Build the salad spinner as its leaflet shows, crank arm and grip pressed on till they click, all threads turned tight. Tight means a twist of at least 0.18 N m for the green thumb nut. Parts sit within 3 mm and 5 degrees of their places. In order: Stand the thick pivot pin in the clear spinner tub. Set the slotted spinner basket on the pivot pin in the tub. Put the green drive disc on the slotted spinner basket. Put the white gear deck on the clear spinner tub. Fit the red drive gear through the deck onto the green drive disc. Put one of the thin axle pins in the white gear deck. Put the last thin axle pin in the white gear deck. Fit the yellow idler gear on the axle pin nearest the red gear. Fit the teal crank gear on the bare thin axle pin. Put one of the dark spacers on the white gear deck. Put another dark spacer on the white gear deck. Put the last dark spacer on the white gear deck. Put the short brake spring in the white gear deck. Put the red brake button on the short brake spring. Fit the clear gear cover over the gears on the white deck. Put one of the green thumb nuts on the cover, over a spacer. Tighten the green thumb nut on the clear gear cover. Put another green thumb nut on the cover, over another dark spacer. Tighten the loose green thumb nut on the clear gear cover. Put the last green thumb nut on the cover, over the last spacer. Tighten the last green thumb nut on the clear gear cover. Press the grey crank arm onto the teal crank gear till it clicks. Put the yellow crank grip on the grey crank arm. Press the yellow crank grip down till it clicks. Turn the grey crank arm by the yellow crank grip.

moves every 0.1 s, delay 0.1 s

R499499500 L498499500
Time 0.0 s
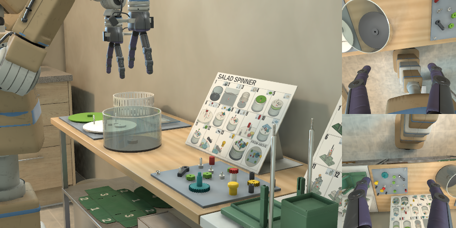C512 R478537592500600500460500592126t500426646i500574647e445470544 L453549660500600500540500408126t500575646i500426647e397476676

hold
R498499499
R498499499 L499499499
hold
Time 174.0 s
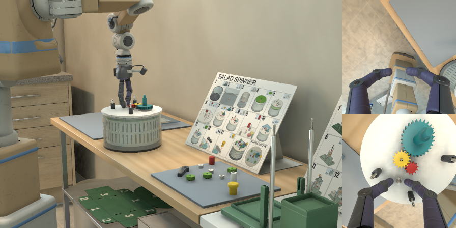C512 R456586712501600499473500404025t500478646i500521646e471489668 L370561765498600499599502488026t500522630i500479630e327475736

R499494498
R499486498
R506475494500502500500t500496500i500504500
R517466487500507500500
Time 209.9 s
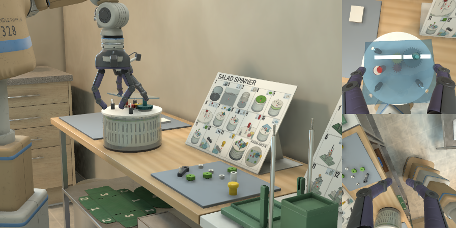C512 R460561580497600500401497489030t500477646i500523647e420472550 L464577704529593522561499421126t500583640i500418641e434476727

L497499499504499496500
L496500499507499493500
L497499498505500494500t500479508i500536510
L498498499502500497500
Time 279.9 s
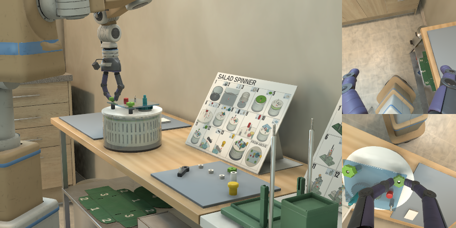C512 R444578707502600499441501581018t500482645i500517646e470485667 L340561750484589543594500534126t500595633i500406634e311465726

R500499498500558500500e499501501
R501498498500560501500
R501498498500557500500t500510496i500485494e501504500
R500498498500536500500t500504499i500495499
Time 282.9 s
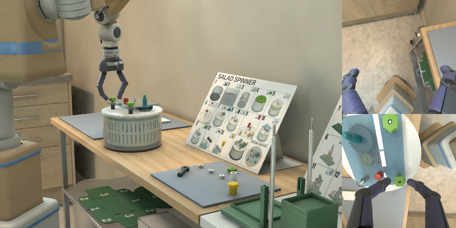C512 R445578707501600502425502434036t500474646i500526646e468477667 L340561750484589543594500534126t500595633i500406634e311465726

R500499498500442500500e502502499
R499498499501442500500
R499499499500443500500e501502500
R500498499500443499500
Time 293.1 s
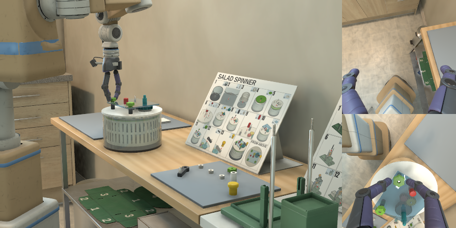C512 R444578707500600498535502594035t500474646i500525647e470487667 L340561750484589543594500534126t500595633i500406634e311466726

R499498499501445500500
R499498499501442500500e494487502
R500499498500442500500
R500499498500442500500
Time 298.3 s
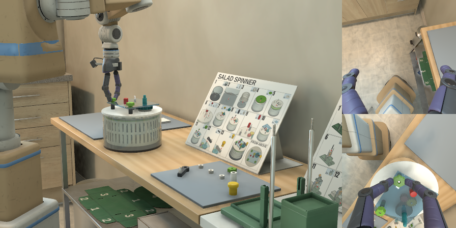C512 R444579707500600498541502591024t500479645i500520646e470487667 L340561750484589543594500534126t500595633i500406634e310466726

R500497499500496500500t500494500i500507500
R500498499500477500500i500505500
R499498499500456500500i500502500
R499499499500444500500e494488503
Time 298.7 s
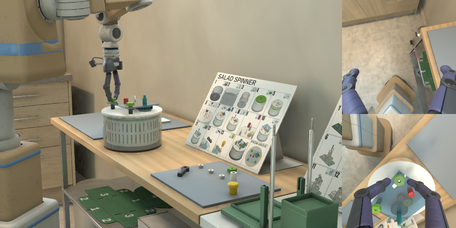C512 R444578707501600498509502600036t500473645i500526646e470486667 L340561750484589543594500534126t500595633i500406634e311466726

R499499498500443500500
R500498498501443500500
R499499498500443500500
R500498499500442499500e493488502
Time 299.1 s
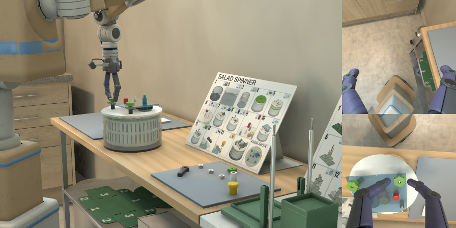C512 R444578707502600500433502574036t500473645i500526646e468481668 L340561750484589543594500534126t500595633i500406634e311465726

R499499498500442500500
R500498499500443500500
R500498499500443500500e499497500
R500499498500443500500e502501499
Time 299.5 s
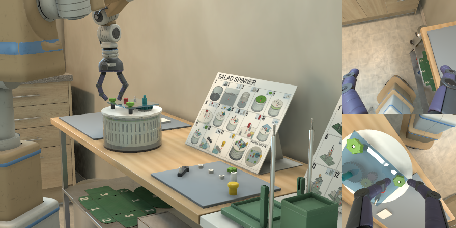C512 R444578707502600501400502499036t500473645i500526646e467477668 L340561750484589543594500534126t500595633i500406634e311465726

R500499498501442500500
R500499499501443500500e502501499
R500498499500443499500e501502500
R500499498500443499500e501503500
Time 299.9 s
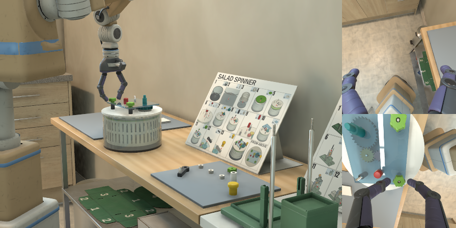C512 R445578707500600502433502426036t500473645i500526646e468477667 L340561750484589543594500534126t500595633i500406634e311465726

R499499498500442500500e501503500
R499499499500441500500
R500498499500441500500e499501501
R500498499501443499500e500504501
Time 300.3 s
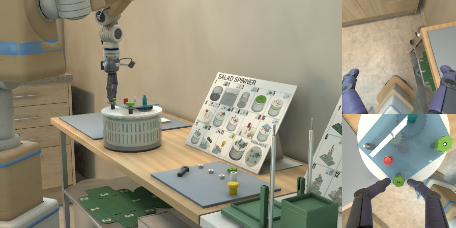C512 R444578707499600502512502401036t500473645i500526646e469477667 L340561750484589543594500534126t500595633i500406634e311465726

R500499499501447500500e500504501
R500499499500465500500
hold
hold
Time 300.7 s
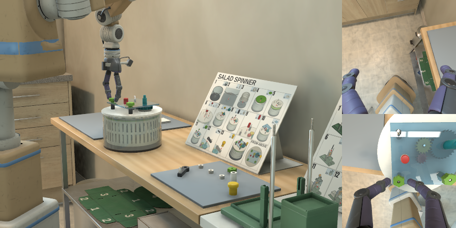C512 R445578707498600501559502419036t500473645i500526646e469477667 L340561750484589543594500534126t500595633i500406634e311465726

hold
R499499498500499500500t500504500i500495500
R499500498
R499501498500500500500
R499500499501506500500t500504500i500495500
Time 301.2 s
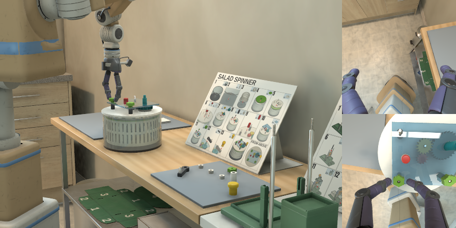C512 R444579707498600501559502420029t500477645i500523646e469477667 L340561750484589543594500534126t500595633i500406634e311465726

R500499499501524500500i500495500
R500499498500543500500t500504500i500495500
R500499498500553500500t500499501i500499500
R500499499500555500500t500509497i500486495
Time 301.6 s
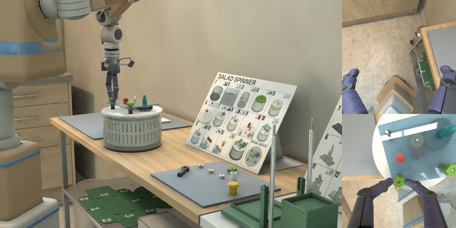C512 R444579707499600502521502402024t500479646i500520647e471481666 L340561750484589543594500534126t500595633i500406634e311465726

R499499499500555500500t500519492i500472487
R499499498500555501500t500526487i500463479
R500499499500556501500i500465480
R500498499500555500500t500525488i500465480
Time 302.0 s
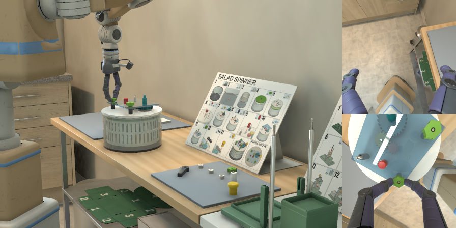C512 R444579707500600503444502417018t500481645i500516646e472486666 L340561750484589543594500534126t500595633i500406634e311465726

R499498498500556500500e495503503
R499498498500556500500
R500498498500556500500e495496503
R500498498500556500500
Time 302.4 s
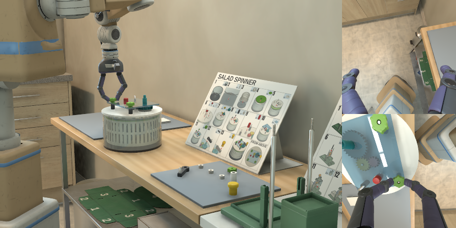C512 R444579707502600502401502484018t500482645i500517646e471487666 L340561750484589543594500534126t500595633i500406634e311466726

R500498498500555500500e495497503
R500498498500555501500
R500498498500555500500e495498503
R500498498500554500500e495498503
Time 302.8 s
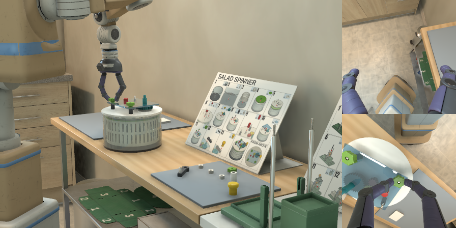C512 R444579707502600500419501559018t500482645i500517646e470486667 L340561750484589543594500534126t500595633i500406634e311466726

R500498499500546500500e497496502
R500498498500535501500
R500498498500530500500
R500498498500529500500e499500501
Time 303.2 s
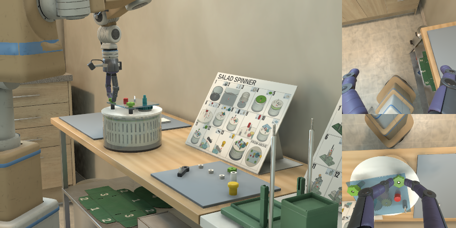C512 R444579707501600499468502595018t500482645i500517646e470486667 L340561750484589543594500534126t500595633i500406634e311466726

R500498499500529500500
R500498499500527500500e499499501
R500498498500517500500
R500498498500506500500
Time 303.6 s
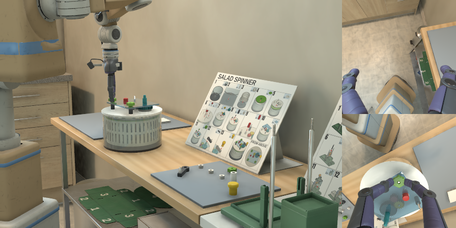C512 R444579707501600498507502600018t500482645i500517646e470486667 L340561750484589543594500534126t500595633i500406634e311466726

hold
hold
R500498498500511500500
R500498498500521500500
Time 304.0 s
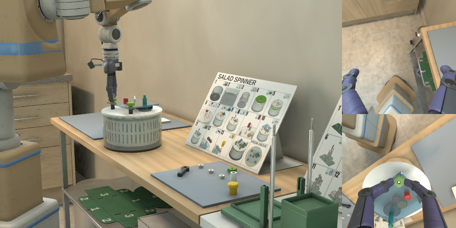C512 R444579707501600498510502599018t500482645i500517646e470486667 L340561750484589543594500534126t500595633i500406634e311466726

R500498498500526500500
R500498498500524500500
R500498498500516500500
hold
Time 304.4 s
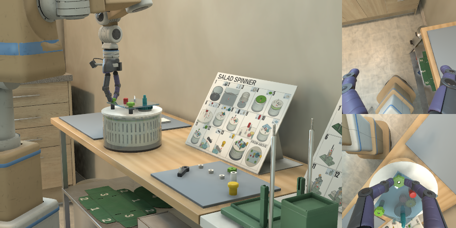C512 R444579707500600498544502590018t500482645i500517646e471488667 L340561750484589543594500534126t500595633i500406634e311466726

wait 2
Rt500513495i500481492
R500497499t500499500i500499500
R500496499t500498500i500502500
Rt500496500i500504500
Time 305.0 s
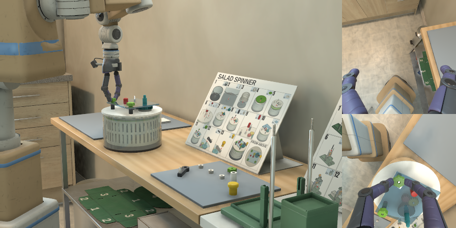C512 R444579707500600498546502589021t500480645i500518646e471488667 L340561750484589543594500534126t500595633i500406634e311466726

R499497498t500494500i500507500
R499497498500497500500t500493500i500508500
R499498499500481500500t500497501i500505500
R499499499500463500500t500499501
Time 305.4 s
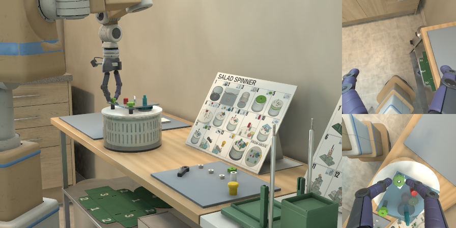C512 R444578707500600498542502591035t500474645i500525646e471488667 L340561750484589543594500534126t500595633i500406634e311466726

R499499498500453500500e494490503
R500498498500452500500
R500498499501453500500
R500499498501455500500
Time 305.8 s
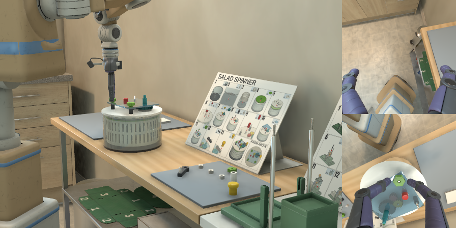C512 R444578707501600498477502597036t500474646i500526646e469484667 L340561750484589543594500534126t500595633i500406634e311465726

R500499498500472499500
hold
R500498499500498500500
hold
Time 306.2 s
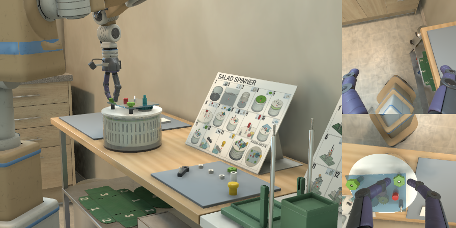C512 R444578707502600499446502584036t500474646i500526646e469482668 L340561750484589543594500534126t500595633i500406634e311465726

hold
R500500499500496500500t500505500i500496500
R500501499500493500500
R500501499t500505500i500496500
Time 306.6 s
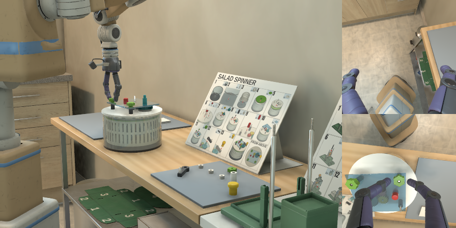C512 R444579707502600499442502582032t500476646i500525646e469482668 L340561750484589543594500534126t500595633i500406634e311465726

Rt500505500i500496500
R499499499500501500500t500505500i500496500
R499499498500502500500t500505500i500496500
R499499498500509500500t500500499i500496501
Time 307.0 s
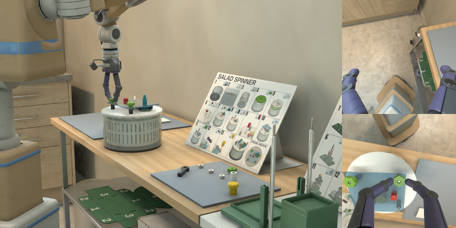C512 R444579707502600499441502581022t500481646i500520646e469483668 L340561750484589543594500534126t500595633i500406634e311465726

R499499499500518500500t500502499i500499500e499502501
R499499499500522500500t500511496i500485495
R500499498500522500500t500522491i500472486
R500499498500522500500t500528486i500463479
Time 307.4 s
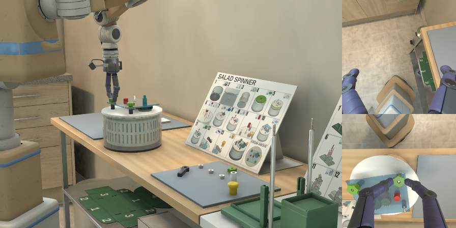C512 R444579707502600499462502593020t500482646i500519647e469484668 L340561750484589543594500534126t500595633i500406634e311465726

R500498499500522500500
R500498499500514500500i500463479
Rt500525487
hold
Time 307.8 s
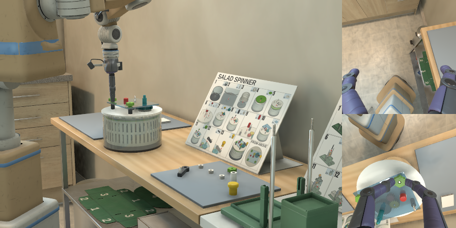C512 R444579707501600498486502599017t500484645i500518646e469485667 L340561750484589543594500534126t500595633i500406634e311465726

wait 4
R499498497
hold
R500498498500501500500
hold
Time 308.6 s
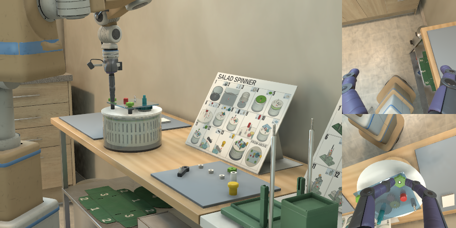C512 R444579707501600498486502599017t500485645i500518646e470485667 L340561750484589543594500534126t500595633i500406634e311465726

R500498498500502500500
R500498498500511500500
R500498498500521500500
R500498498500526500500
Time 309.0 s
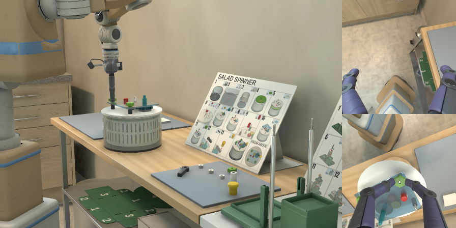C512 R444579707501600498496502600017t500485645i500518646e470486667 L340561750484589543594500534126t500595633i500406634e311465726

R500498498500525500500e498502501
R499498498500516500500
hold
hold
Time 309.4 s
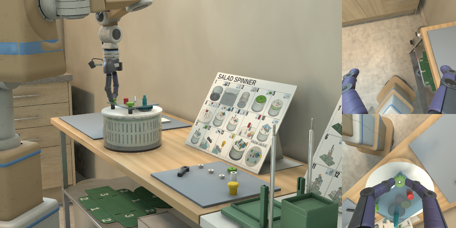C512 R444579707500600498524502597017t500485645i500518646e470487667 L340561750484589543594500534126t500595633i500406634e311465726

hold
R500498498500516500500
R500497498500529500500t500519492i500470486
R500497498500522500500t500507498i500489497
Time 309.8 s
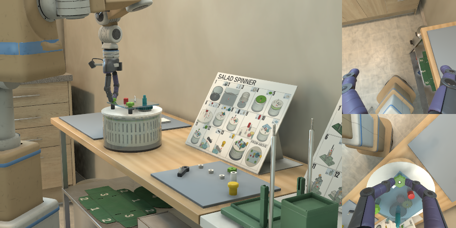C512 R444579707500600498537502593017t500485645i500518646e471488667 L340561750484589543594500534126t500595633i500406634e311465726

R500497498500509500500t500499500i500501500
Rt500497500i500503500
Rt500495499i500504499
Rt500491500i500506499
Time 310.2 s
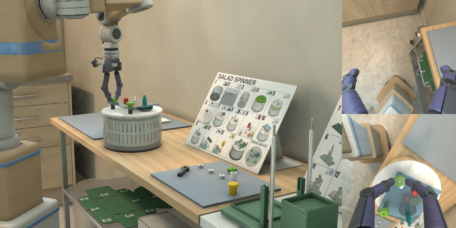C512 R444579707500600498549502587023t500482646i500522647e471488667 L340561750484589543594500534126t500595633i500406634e311465726

Ri500506499
Ri500504500
Ri500501500
hold
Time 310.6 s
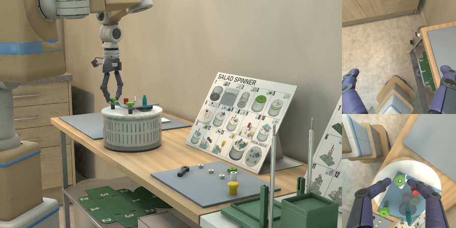C512 R444579707500600498549502587037t500474646i500527646e471488667 L340561750484589543594500534126t500595633i500406634e311465726

R499498499i500499500
R499497499
R500497499500497500500
R500498498500481500500
R499498498500463500500
R499498498500455500500e494490503
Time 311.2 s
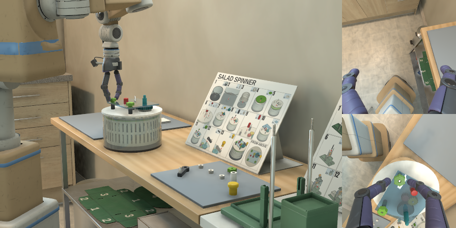C512 R444578707500600498533502594036t500474646i500527646e471487667 L340561750484589543594500534126t500595633i500406634e311465726

R499499499500452499500
R500499499501451499500
R500499498500456500500
R500498498500471500500
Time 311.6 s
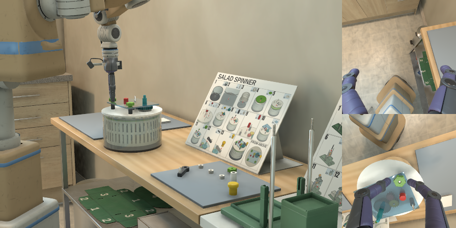C512 R444578707502600499466501594036t500474646i500527646e469483667 L340561750484589543594500534126t500595633i500406634e311465726

hold
R500499499500498500500
hold
hold
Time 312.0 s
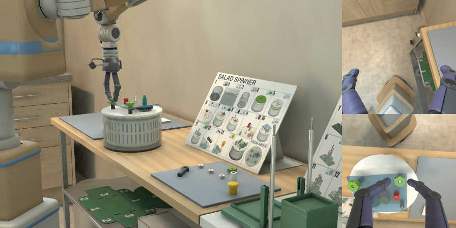C512 R444578707502600499450502586036t500474646i500527646e469483667 L340561750484589543594500534126t500595633i500406634e311465726

hold
hold
hold
R499499499
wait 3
R500499500500496500500t500504500i500496500
R501500501500492500500
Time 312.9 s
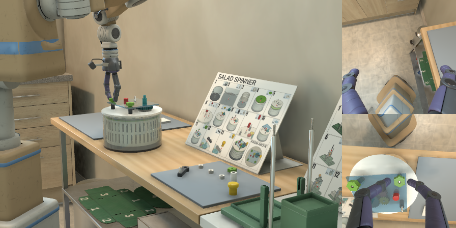C512 R444579707502600499449502586036t500474646i500526646e469483668 L340561750484589543594500534126t500595633i500406634e311465726

Rt500504500
R500500499500500500500t500504500i500496500
Rt500504500
R499499498501502500500t500504500i500496500
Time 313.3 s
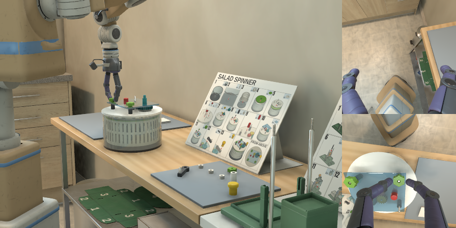C512 R445579708502600499445502583026t500479646i500522646e468483668 L340561750484589543594500534126t500595633i500406634e311465726

R499499498501508500500t500504500i500496500
R499499498500516500500t500499500
R500499499500520500500t500504499i500495499e499502501
R499499499500519500500t500514494i500480492
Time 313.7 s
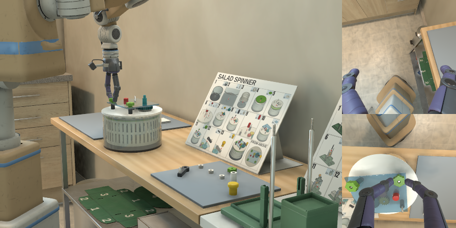C512 R445579708502600499458502591024t500480646i500520647e469484668 L340561750484589543594500534126t500595633i500406634e311465726

R499498499500513500500t500525489i500467484
Rt500527486i500463479
R499498498
Rt500525488i500463480
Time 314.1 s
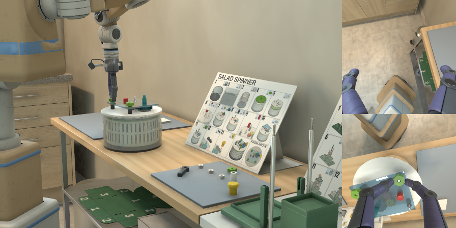C512 R445579708502600499472502596019t500483645i500519646e469484668 L340561750484589543594500534126t500595633i500406634e311465726

R499498498500502500500
R499498498500510500500t500524488
R498498498500519500500
R498498498500523501500
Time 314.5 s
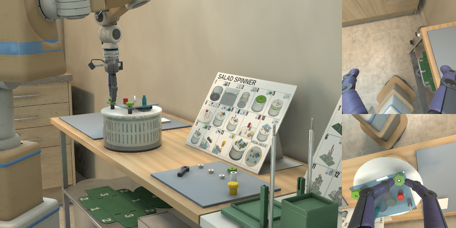C512 R445579708502600499481501598016t500484645i500517646e469485667 L340561750484589543594500534126t500595633i500406634e311465726

R496498498500522501500t500524489i500468482
R497498498500515500500
R496497499
hold
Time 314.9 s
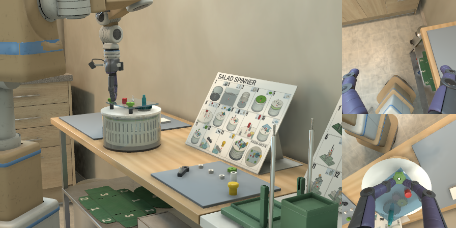C512 R445579707501600499507501600012t500486645i500514645e470487667 L340561750484589543594500534126t500595633i500406634e311465726

hold
Rt500512495i500482493
Rt500500499i500499500
Rt500498500i500502500
Rt500496500i500504500
Rt500491500i500509500
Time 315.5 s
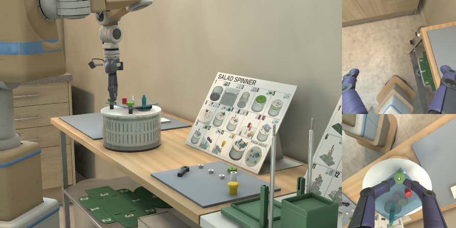C512 R445579707501600498507501600016t500483645i500517646e470487667 L340561750484589543594500534126t500595633i500406634e311465726

Rt500489500i500510500
Rt500490500i500507501
R500499499t500496501
Rt500500501
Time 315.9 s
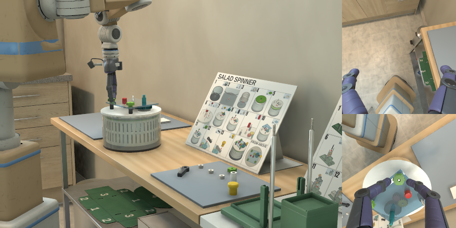C512 R444579708501600498507501600037t500472645i500526646e470487667 L340561750484589543594500534126t500595633i500406634e311465726

R500498498
R499497498500496500500
R498496498500489500500
R497497498500483500500
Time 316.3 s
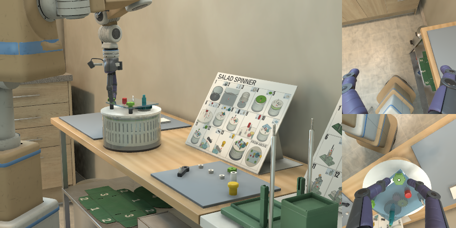C512 R444579707501600498503502600036t500473646i500526647e470486667 L340561750484589543594500534126t500595633i500406634e311465726

R497498498500481500500
R497499498500477500500e496494502
R498499498500470500500
R499498498500474500500
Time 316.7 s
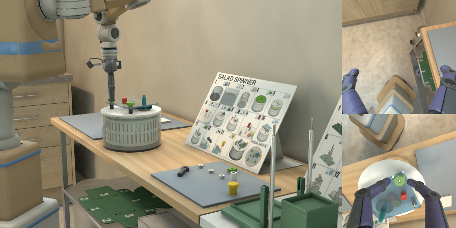C512 R443579707502600499472502596036t500473646i500526647e469484668 L340561750484589543594500534126t500595633i500406634e311466726

R500498498500486500500
R500499498500496500500
hold
hold
